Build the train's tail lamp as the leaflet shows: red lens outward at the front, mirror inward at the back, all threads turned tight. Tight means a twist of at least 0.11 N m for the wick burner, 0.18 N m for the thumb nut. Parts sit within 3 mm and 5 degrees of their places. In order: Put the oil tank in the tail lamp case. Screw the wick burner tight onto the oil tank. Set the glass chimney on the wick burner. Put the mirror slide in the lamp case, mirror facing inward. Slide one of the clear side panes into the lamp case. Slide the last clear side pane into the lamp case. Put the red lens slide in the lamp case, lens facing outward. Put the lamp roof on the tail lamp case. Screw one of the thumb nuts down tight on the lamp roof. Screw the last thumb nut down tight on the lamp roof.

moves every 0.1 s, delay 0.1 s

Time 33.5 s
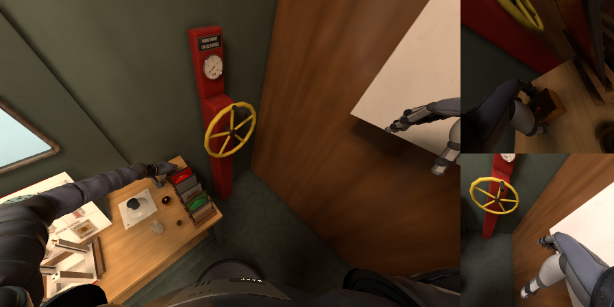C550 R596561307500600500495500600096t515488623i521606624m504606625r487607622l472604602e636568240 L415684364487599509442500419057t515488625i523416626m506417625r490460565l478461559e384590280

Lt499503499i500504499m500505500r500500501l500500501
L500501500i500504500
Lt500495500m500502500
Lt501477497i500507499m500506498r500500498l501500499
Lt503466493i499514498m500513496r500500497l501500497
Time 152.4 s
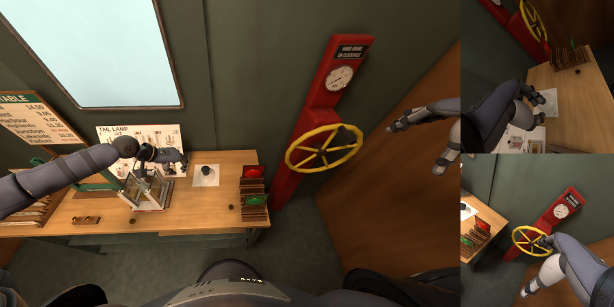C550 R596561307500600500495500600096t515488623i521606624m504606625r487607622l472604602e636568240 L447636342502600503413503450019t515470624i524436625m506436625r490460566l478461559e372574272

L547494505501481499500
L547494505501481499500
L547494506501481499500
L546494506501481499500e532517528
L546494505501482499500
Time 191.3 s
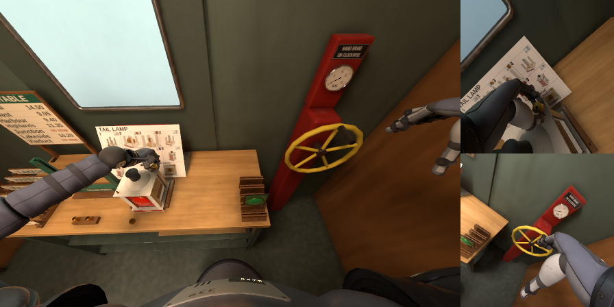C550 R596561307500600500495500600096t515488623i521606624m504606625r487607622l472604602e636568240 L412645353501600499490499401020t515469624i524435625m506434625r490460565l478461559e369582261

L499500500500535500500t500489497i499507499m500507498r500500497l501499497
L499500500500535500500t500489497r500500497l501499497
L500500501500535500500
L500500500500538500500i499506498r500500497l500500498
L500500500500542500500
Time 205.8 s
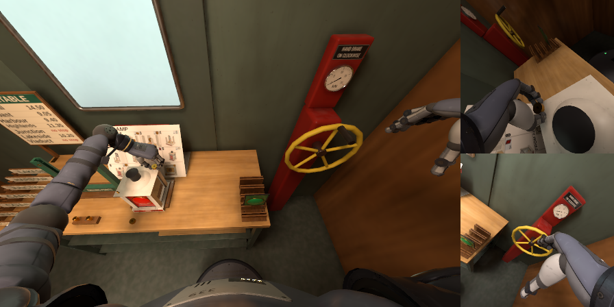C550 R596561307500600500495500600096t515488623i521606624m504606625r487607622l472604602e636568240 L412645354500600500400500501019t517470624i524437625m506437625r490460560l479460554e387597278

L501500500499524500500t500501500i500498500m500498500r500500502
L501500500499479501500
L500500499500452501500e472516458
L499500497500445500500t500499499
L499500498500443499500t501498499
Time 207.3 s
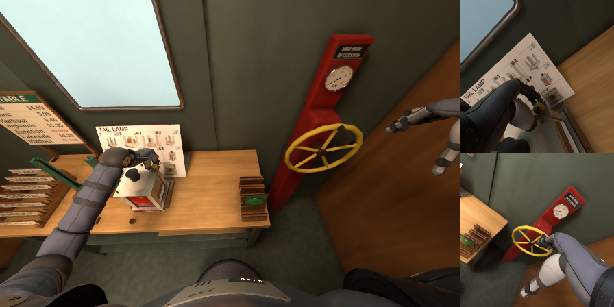C550 R596561307500600500495500600096t515488623i521606624m504606625r487607622l472604602e636568240 L412645354501600500504500400019t515471624i524437625m507436625r490460563l479460557e391615254

L499501500500512500500t501489497l500500498
L500502500499534500500r500500497l500500498e483484502
L500502501499548500500t501487497m499506498r500500497l500500498
L499502501500553500500l500499498
L499502500500554500500r499499497l500499498e496484526
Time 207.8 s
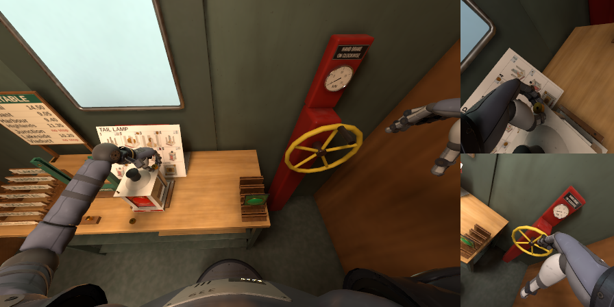C549 R596561307500600500495500600096t515488623i521606624m504606625r487607622l472604602e636568240 L412645354500600499454499411019t516471624i524437625m506437625r491460559l479460554e386610256

L500502500500555499500t499487496l500499498
L501502501500556499500
L501502501500557500500
L501502500499557500500t499493498i499504499m500503499r500499500
L501501500499557500500t500499500i500501500m500501500r500500501
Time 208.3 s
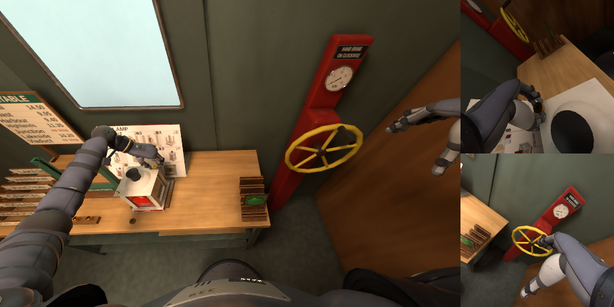C550 R596561307500600500495500600096t515488623i521606624m504606625r487607622l472604602e636568240 L412645354500600500400500493018t517470624i524437625m506437625r490459557l478459552e389601276

L501501500499540500500t500501500i500499500m500499500
L501501500499497500500t500502500i500497500m500497500
L500501499499460501500
L498501498500446500500
L499501498500443500500m500499500r500500499
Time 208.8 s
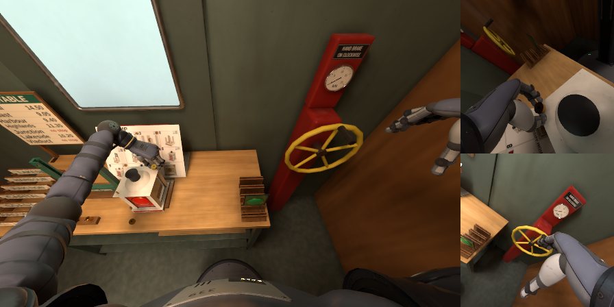C550 R596561307500600500495500600096t515488623i521606624m504606625r487607622l472604602e636568240 L412645354499600499400499499024t516474624i524434625m506435625r490459557l478459552e392598282

L500501499500443500500
L501500500500443499500
L502500500501445499500l500500501e500520462
L501500500501446500500t499497501i500504501m501503501r500501509l501502508e512526472
L500500500501446500500t498501500i500504500
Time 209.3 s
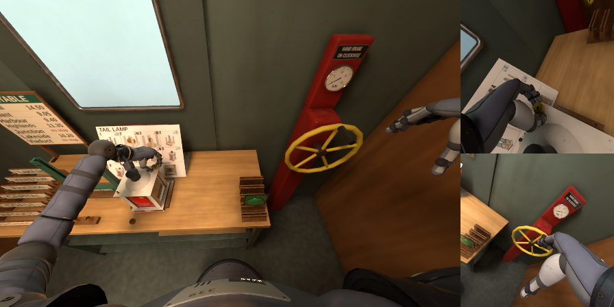C550 R596561307500600500495500600096t515488623i521606624m504606625r487607622l472604602e636568240 L412645354500600499449499414024t517473624i524433625m506434625r490459557l478459552e385607259

L500500500501455500500i500499500m501504500
L501501500500495500500t500496499i500501499m500501499
L500501500500534500500t501491498i499503499m499503498r500499498l500499498e485484506
L499501500500552500500t501489498i499505499r500500497l500500497
L499501500500554500500t500489497i499506498m500504498
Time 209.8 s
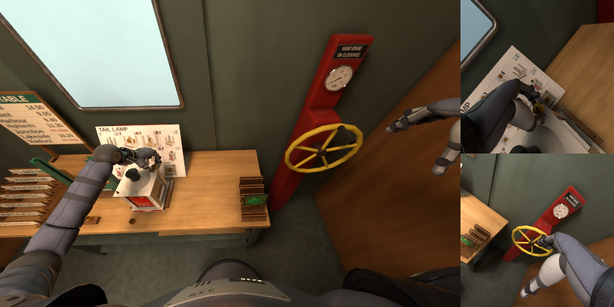C550 R596561307500600500495500600096t515488623i521606624m504606625r487607622l472604602e636568240 L412645354500600499460499408021t516472624i523434625m506436625r490460564l479461558e387611255

L499501500500555500500t499489497i499508498r500500497l501500498e502484534
L500500501500556500500t498489497m500506498r500500497l501499498
L501500501500557499500t497489497m500507498l501499498
L501500501500558499500t498492498i500504499m500505499
L501501501500558500500t499497499i500501499m500501499r500500501l500501500
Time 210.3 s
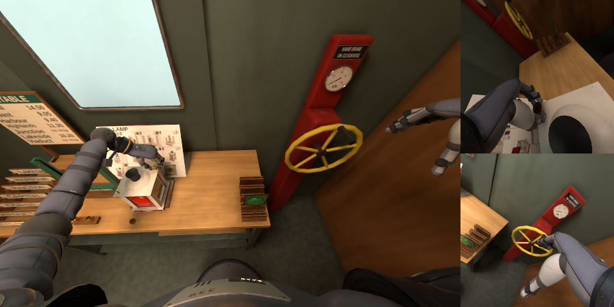C550 R596561307500600500495500600096t515488623i521606624m504606625r487607622l472604602e636568240 L412646354500600500401500486018t517470624i523437625m506436625r490460560l479460555e388602274

L501500501499550500500t500501500i500499500m500499500l500501501
L501500500499511500500i500499500m500497500
L500501500500469500500t499500500l500500501
L499501498500448500500
L498501497500444500500
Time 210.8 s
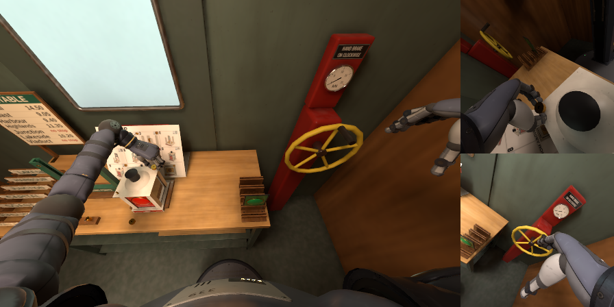C550 R596561307500600500495500600096t515488623i521606624m504606625r487607622l472604602e636568239 L412645354499600500400499505023t516473624i523435625m506434625r490460561l479461556e393597284

L499501498500443499500
L501501500500443499500
L502500501500444500500t502499500m500504499e497519460
L501500500501445500500t499501500i500503500m500501499r500500505l500500504e510525469
L500500500501445500500t499498500i500501500m500501500r500500504l500500503
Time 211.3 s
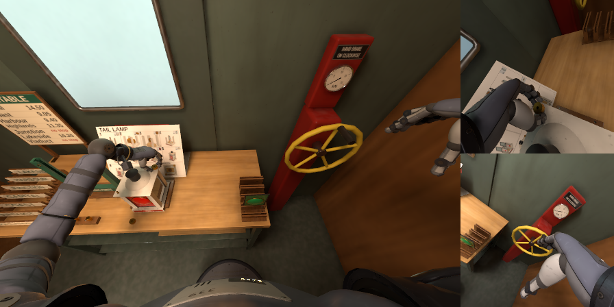C550 R596561307500600500495500600096t515488623i521606624m504606625r487607622l472604602e636568240 L412645354500600499445499417024t517473624i524434625m506433625r490460562l479461556e385608260

L500500500501449500500t499492498i499503499m500503499r500499502l500500501e523525489
L500500501501485500500t501487497i499506498m500506498r500500497l501500497
L500500501500528500500t501487496i499506498
L499501502500549500500t502490498i500504499m500504499r500500497l501499497
L499500501500553500500t500491498r500500497l501499498e490480523
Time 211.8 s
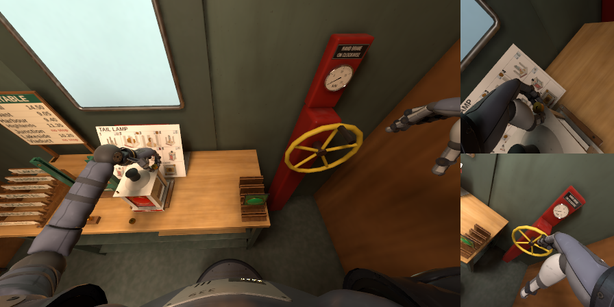C550 R596561307500600500495500600096t515488623i521606624m504606625r487607622l472604602e636568240 L412645354500600499463499407019t516469624i523436625m506435624r490460562l479461556e388613255

L500500501500555500500t499489497l500499498
L501501501500556499500t498489497i499506499m500504499r500500497l500500498
L501501501500557499500l500500498
L502501501500557500500t498491498i499505499
L502501501500557500500t500496499i500502499m500501499
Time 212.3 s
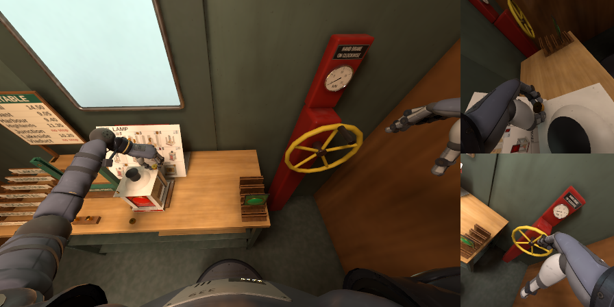C550 R596561307500600500495500600096t515488623i521606624m504606625r487607622l472604602e636568240 L412645354500600500402500482018t517469624i524436625m506435625r491460559l479460553e388603273

L502501501499554500500t501500500i500499500m500499500r500500501l500500501
L501501500499520500500t500501500i500498500m500497500
L502501500499476500500i500498500
L500501498499450500500m500499500r500500501
L499501497499444500500
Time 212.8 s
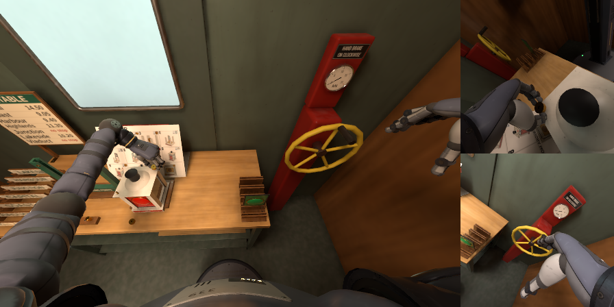C550 R596561307500600500495500600096t515488623i521606624m504606625r487607622l472604602e636568239 L412645354500600500400500509024t517473624i524434625m506433625r491460560l479460554e393597285

L499501498500443500500t501498499
L501501499500443500500
L502501500500444500500i500501500
L502500500501445500500t499501501m500500501r500500504l500501504e505521467
L501500500501445499500t499503501i500504501m500503501r499500506l500501506
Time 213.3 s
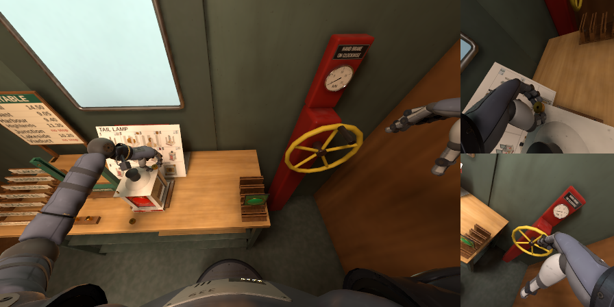C550 R596561307500600500495500600096t515488623i521606624m504606625r487607622l472604602e636568240 L412645354499600499441499419023t516472624i524434625m506434624r491460560l479460554e385607261

L501500500501446499500i500504500e525527487
L501500501501477500500t500498500i499500500m500501500
L500501501500521501500t500491499i499502499m500503499r500499500l501500500
L499501500499547501500t500488498i499503499m500504498r500500497l501500497
L498501500500553500500t500488497m500505498e487479521
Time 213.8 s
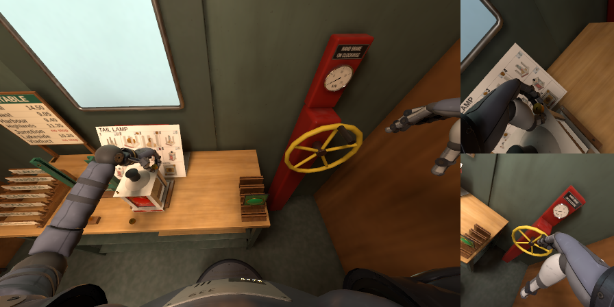C550 R596561307500600500495500600096t515488623i521606624m504606625r487607622l472604602e636568240 L412645354500600499467499406020t516471625i523436625m506436625r490460566l479461559e388613255

L499501501500555499500t499488497i500505499m500507498r500500497
L500501501500556500500t498488496i499507498m500508497r500500497l501500497
L501501501500557500500t497487496
L501501501500557500500t497488496l500500498
L501501501500558499500t499494498i500503499m500503499l500499500
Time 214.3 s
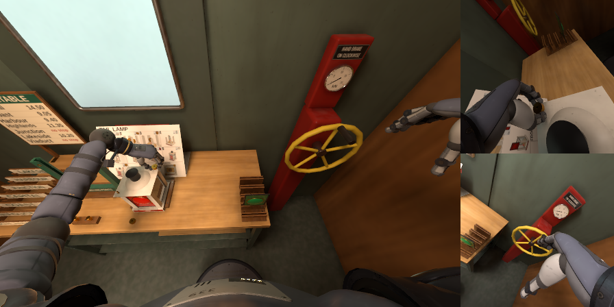C550 R596561307500600500495500600096t515488623i521606624m504606625r487607622l472604602e636568240 L412645354499600500403499478018t518470624i523437625m506436625r490460561l479461555e387603272

L501501501499557499500t500499500i500499500m500499500r500500501l500500501
L501500501499528500500t500501500i500498500m500498500l500500502
L501501501499484500500t499503500i500497500m500497500
L500501499500455500500i500497500m500497500
L499501497500445500500
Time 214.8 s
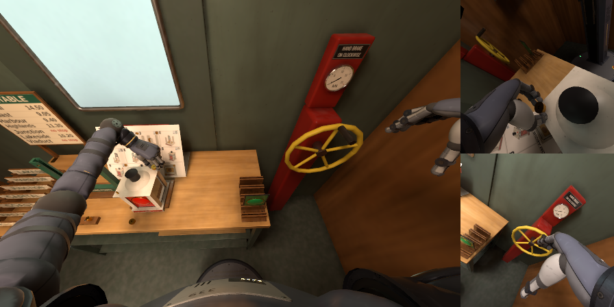C550 R596561307500600500495500600096t515488623i521606624m504606625r487607622l472604602e636568239 L412645354500600499401500513024t518473624i524434625m506434625r490460562l479461556e394596285

L499501497500443500500i500499500
L501501499500443499500
L501500501501444499500
L501500501501446500500m500503499e506523466
L501501500500446500500t498496500i500504500m499500500r500500504l500500503e520530475
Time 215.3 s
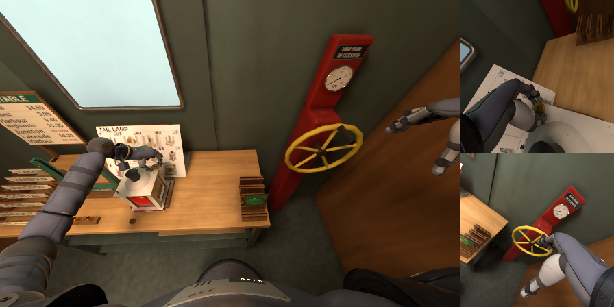C550 R596561307500600500495500600096t515488623i521606624m504606625r487607622l472604602e636568240 L412645354500600499438499421026t517473624i524433625m506432625r490460562l479461556e385606261

L501501499500444500500t498501500m500499500
L500500500501455500500i500504500
L500500501501477500500t500498500i500500499m500502500
Lt501492498i499502499m500505499r500499498l501500499
Lt501490498r500500497l501500497
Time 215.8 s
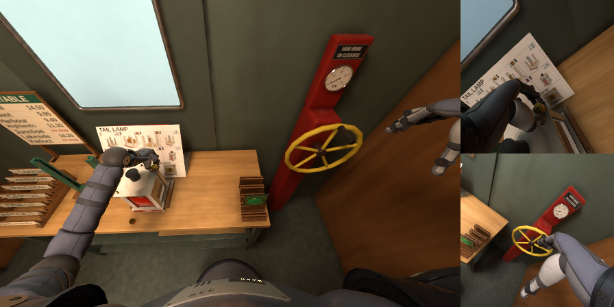C550 R596561307500600500495500600096t515488623i521606624m504606625r487607622l472604602e636568240 L412645354501600500504500400024t515473624i524436625m506432625r490460566l478461559e394618254

Lt501489498i499503500m500504499
L500500500500513500500t501489497i500504499m500503499r500500497
L501501501499535501500t500489498i500506499m500504499r500500497l501500498e481484503
L500501501499550501500t500488497i499507498m500505498l501499498
L499501501500554499500r500500497l500499498
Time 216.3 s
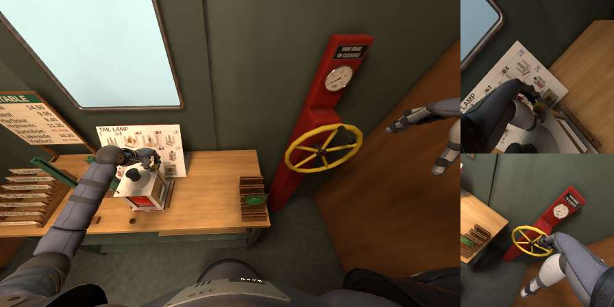C550 R596561307500600500495500600096t515488623i521606624m504606625r487607622l472604602e636568240 L412645354500600499471499404019t516470624i524437625m506436624r490460561l479461556e390615255

L499501501500554499500t500487496i499507498m500505498l500500498e495482528
L500501501500555499500t499487496r500499497l500500498
L501501501500557499500l500499498
L501501501500558499500
L501501501500557500500t499493498i499504499m500503499l500500499
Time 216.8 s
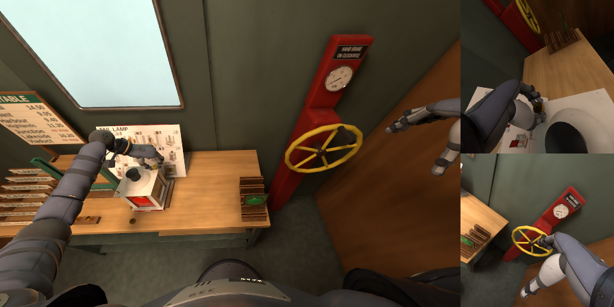C550 R596561307500600500495500600096t515488623i521606624m504606625r487607622l472604602e636568240 L412645354500600499403500474018t517469624i524437625m506436624r490459558l479460552e388604271

L502501500500557500500t500499500i500501500m500501500r500501501l500501501
L501501500499536500500t500501500i500499500m500499500
L500501500499493500500t499501500i500499500m500497500
L500501499500459500500i500498500
L499501497500446500500m500499500
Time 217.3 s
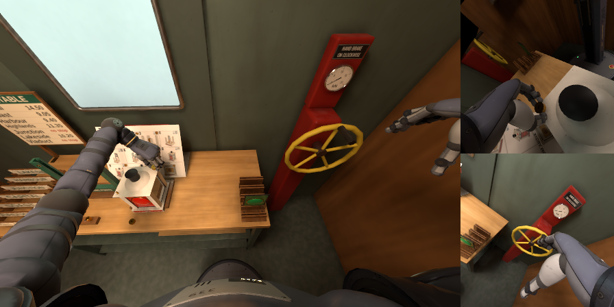C550 R596561307500600500495500600096t515488623i521606624m504606625r487607622l472604602e636568239 L412645354499600500401499517023t517473624i524434625m506435624r491460559l478460553e394596286

L499501497500443500500
L501501499500443499500
L502501500500444499500
L501501500501445500500
L501501500501445500500t499496500i500505500m500503501r500500508l501501506e506519472
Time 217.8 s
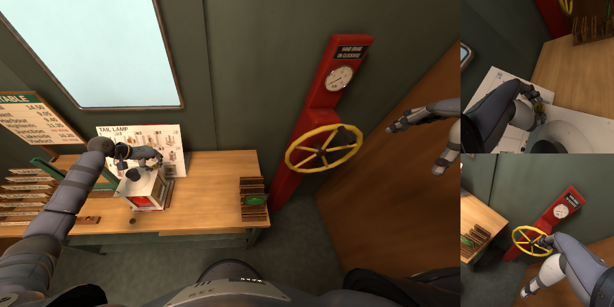C550 R596561307500600500495500600096t515488623i521606624m504606625r487607622l472604602e636568240 L412645354500600499435499424023t516472624i524433625m506434624r491460559l478460553e386607262

L501501500501446499500t499501500
L501500500501459499500i499500500m500503501
L501501500500498500500t502496499i499501499m500500499r499499501
L501501500500535501500t501490498i499504499m500502498r499499498l500499498
L499501500500551500500t501485496i499507498m500505497r500500497l500500497e484479515
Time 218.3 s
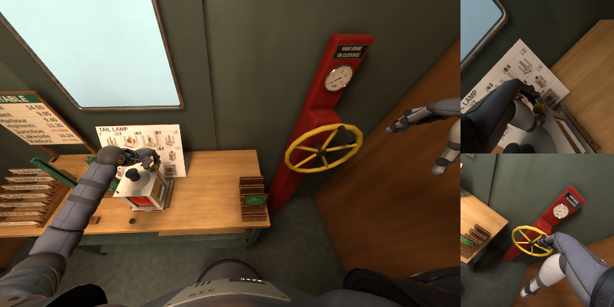C550 R596561307500600500495500600096t515488623i521606624m504606625r487607622l472604602e636568240 L412645354500600499478499403021t516472624i523435625m506436625r490460566l479461559e389613254

L498501500500553499500r500500497l501500497
L499501501500555499500t498487496i499509497r500500497l501500498
L500501502500556500500m500506498r500500497l501499498
L501501501500557500500t497489497r500500497l500500498
L501501501500557500500t498492498i500505499m500505499
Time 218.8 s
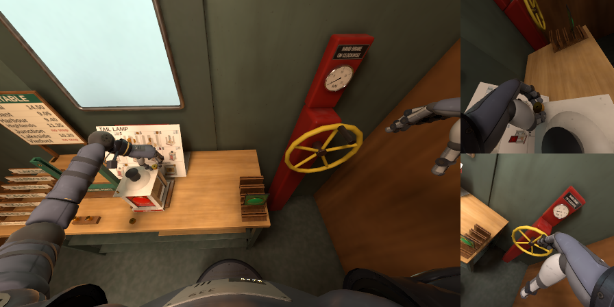C549 R596561307500600500495500600096t515488623i521606624m504606625r487607622l472604602e636568240 L412645354499600499406499466018t517469624i523437625m506436624r490460561l479460555e386603269

L501501501500557499500t499497500i500501500m500501500r500500501l500500501
L501500501499550499500t500501500i500499500m500499500
L501501500499511500500t499501500i500499500m500497500
L501501500500469501500
L499501498500448500500m500499500
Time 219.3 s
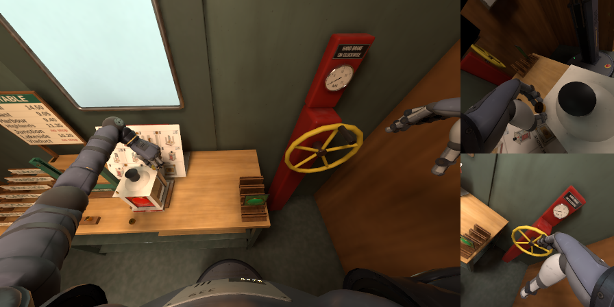C550 R596561307500600500495500600096t515488623i521606624m504606625r487607622l472604602e636568239 L412645354500600500403500524023t517472624i524435625m506434625r490460562l479460556e395595288

L499501497500444499500
L500501498500443499500t502498499
L501501500500443500500
L502501501500445500500e498519461
L502500500501446499500t499503501m500502501r500500504l500501504e511525470
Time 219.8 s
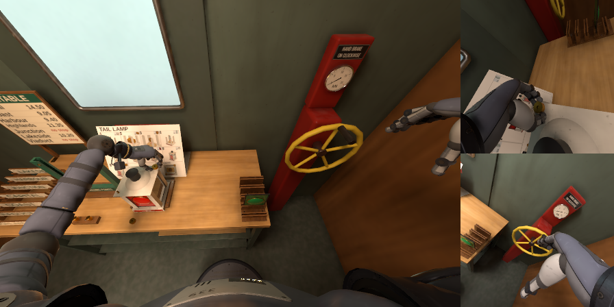C550 R596561307500600500495500600096t515488623i521606624m504606625r487607622l472604602e636568240 L412645354499600499429499429022t517471623i524434625m506434625r490460562l479460556e385605264

L501500500501445500500t498503501m500503501
L500500500501449500500m500504501
L501501500500485500500t500495499i500503499m500501499
L501501500500528500500t501489498i499506499m500503498r500499498l500499498e489488505
L499501500500550501500t501485496i499508498m500505496r500500497l501500497
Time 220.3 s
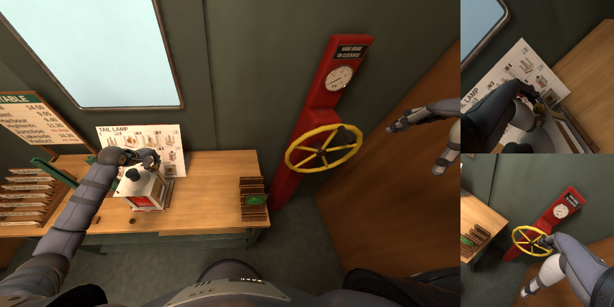C550 R596561307500600500495500600096t515488623i521606624m504606625r487607622l472604602e636568240 L412645354501600499482499402022t515472624i524436625m506436626r490460566l479461559e390614254

L499501500500554500500t500488497i499505499m500506498l501499497
L499501501500555500500i499505499r500500497l501499497e500484533
L500501501500556500500r500500497
L501501501500557500500t498490497i499506498l500500498
L500501501499557500500t498491497i500505498m500504498r500500498l500500498
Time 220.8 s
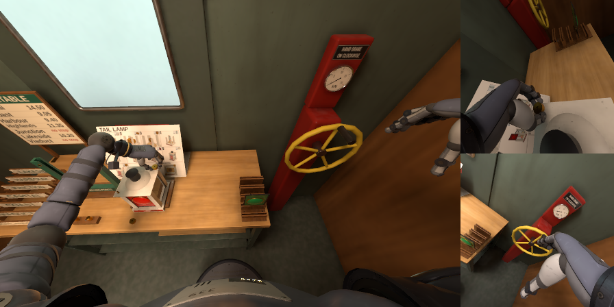C550 R596561307500600500495500600096t515488623i521606624m504606625r487607622l472604602e636568240 L412646354499600500408499462018t517470624i523437625m506436625r490460561l479460555e387605268

L500501501499557500500t499496499i500502499m500502499r500499500l500500499
L501501501499554500500t500501500i500499500m500499500r500500501l500500501
L501501500499520500500t500502500i500499500m500498500
L500501499499476500500t499501500m500497500
L498501498500451500500i500499500
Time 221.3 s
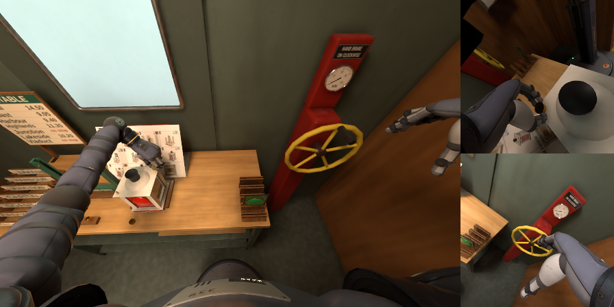C550 R596561307500600500495500600096t515488623i521606624m504606625r487607622l472604602e635568239 L412645354499600500404500527023t518473624i524435625m506435625r491460561l479460555e395595288

L498501497500444500500
L499501498500443500500
L501501500500443499500
L502501500500444499500t501500500
L502501500501446500500t499500500i500501500m500500501r499500505l500501504e507524467
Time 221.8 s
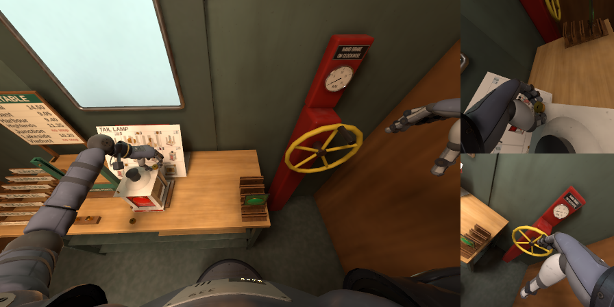C550 R596561307500600500495500600096t515488623i521606624m504606625r487607622l472604602e636568240 L412646354500600499426499432024t516473624i524433625m506434625r491460561l479460555e386605265

L501500500501445500500t499497501i500504501m500504501e521530477
L501500500501445499500t499502500i500504500
L501500500501476500500t500500501i500501500m500501500
L501501500500520500500t501494499i499502499m500502499r500500499
L500501501500547500500t501488497i499504498m500505497r500500497l501499498e481479512
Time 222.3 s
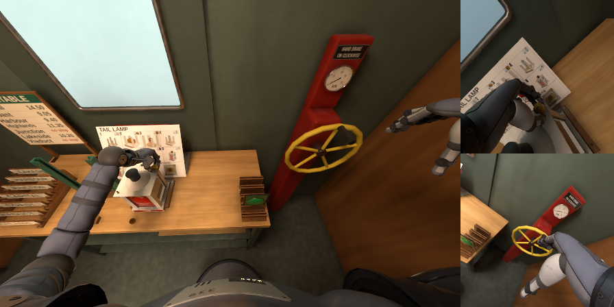C550 R596561307500600500495500600096t515488623i521606624m504606625r487607622l472604602e636568240 L412645354500600500485500401022t515473624i524436625m506435626r490460566l478461559e392616254

L498501500500553500500t501487496i499505498m500506497
L499501500500555500500t499488496i500505498r500500497l501499497
L500501501500556500500t498488497i499507499m500507498r500500497
L501501501500557499500t497489497i499507498l500500498
L501501501500557499500t497490497r500500498
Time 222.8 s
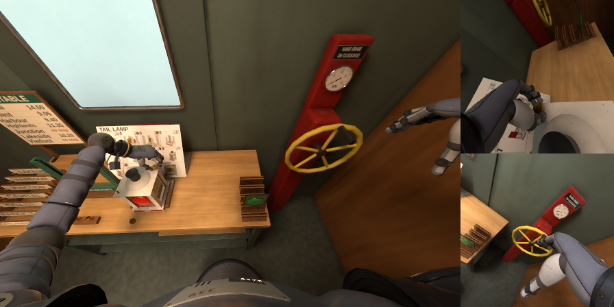C550 R596561307500600500495500600096t515488623i521606624m504606625r487607622l472604602e636568240 L412645354499600499409499458018t518470624i524437625m506436625r490460562l479460556e387605267

L500501501500557500500t499495499i500503499m500503499r500500499
L500501501500557500500t500499500i500499500m500499500r500500501l500500501
L501501501499528500500t500501500i500498500m500498500
L501501501499483500500i500498500m500498500
L500501500500454500500
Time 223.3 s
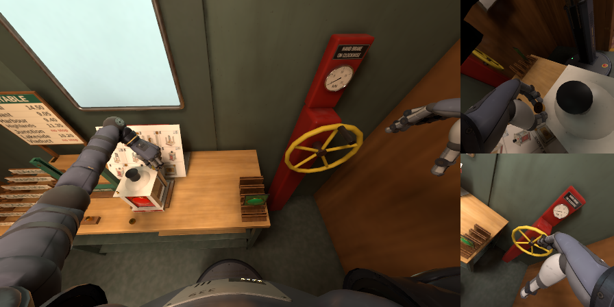C550 R596561307500600500495500600096t515488623i521606624m504606625r487607622l472604602e636568239 L412645354500600500405500530021t520472624i524435625m506435625r490460562l478460556e396595289

L499501498500445500500
L500501498499443500500
L501501499500443499500
L501501500500444500500m500503499e492518456
L500501500500445500500t501499499m500504498
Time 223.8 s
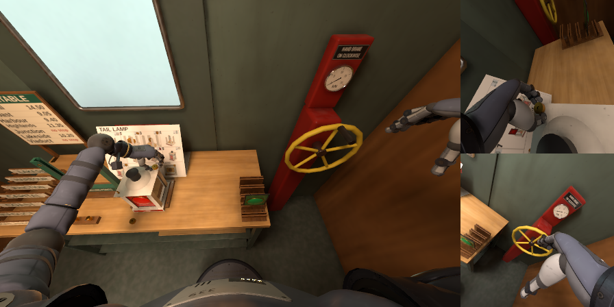C550 R596561307500600500495500600096t515488623i521606624m504606625r487607622l472604602e636568240 L412645354500600499423499436025t517472624i524434625m507430626r490460562l478460556e386605266

L501501500501445499500t498501500i500504500m500500499r500500504l501501504e509519474
L501500500501445500500t498499500i499500500m500501500
L500500500501456500500t499494499i499503499m500503499r500500502l501500502
L500500500501476500500t501488497i499505498m500506498r500500497l500500498
Lt502487497m500506498r500500497l501500497
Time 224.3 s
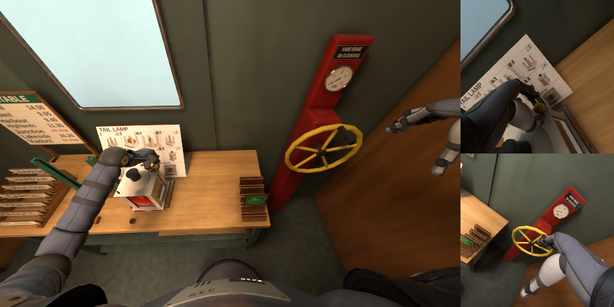C550 R596561307500600500495500600096t515488623i521606624m504606625r487607622l472604602e636568240 L412646354501600500501500400021t515471624i523435625m506435624r490460565l479461559e391615254

L500500501t502490498m500504499r500500497l501500497
Lt502489497r500500497l501499497
L500500501500510500500t502488497i499504499m499504499
L501501501500531500500i499505499m499505499r500500497l500500498
L501501501500547500500t501488497r500499497l500500498e479479508
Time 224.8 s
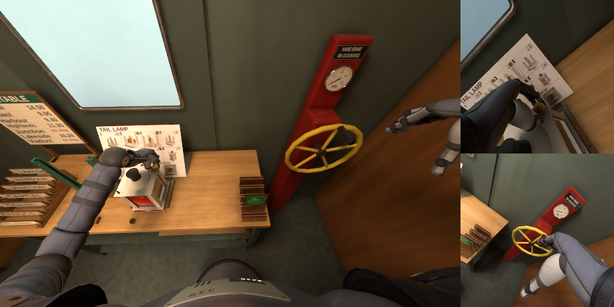C550 R596561307500600500495500600096t515488623i521606624m504606625r487607622l472604602e636568240 L412646354501600500492500400019t516470624i523436624m506437624r490460561l479460555e391615254

L500501501500553500500t499490497m500503499l500500498
L501501501500554500500t498492498i500504499m501502499r500499498l500499498
L501501500500555500500t495490497i500505499r500499498
L501501500500556499500t495489497m501503499l500499499
L501501500499557499500t495488497i499506499m500504499r500499499l500499499
